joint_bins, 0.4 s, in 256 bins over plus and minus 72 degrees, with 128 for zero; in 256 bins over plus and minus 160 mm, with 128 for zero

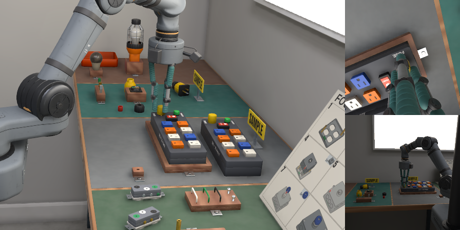R joints -22 -14 29 80 -25 85 170, 531 288 898, 0 0 -100, -34 94 0, 24. Torso joints 620. Base. Camera 229 -1182 1425, 21 91 -34, 98 -20 7

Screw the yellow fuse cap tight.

128 128 128 128 128 128 128 77 128 128 128 128
